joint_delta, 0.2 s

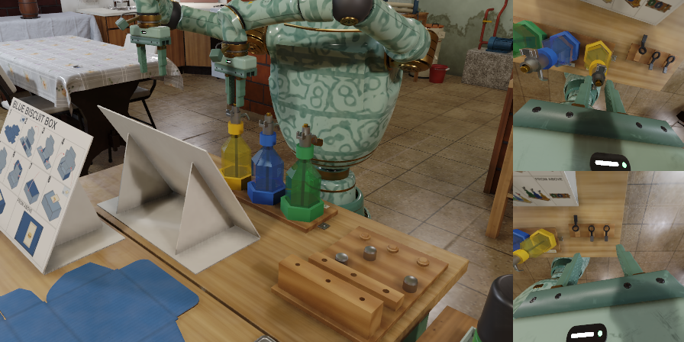R joints 144 81 -112 115 155 -134 85, 393 -409 306, 1 0 -100, 0 -100 0, 62. L joints 127 -10 -101 86 145 -91 105, 381 -132 255, -1 -2 -100, -21 -98 2, 25. Torso joints 264. Base. Camera 1355 536 590, -77 -48 -42, -53 85 1

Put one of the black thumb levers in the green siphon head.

R475511512509479513409482 L522513510506527479503500 B500500500
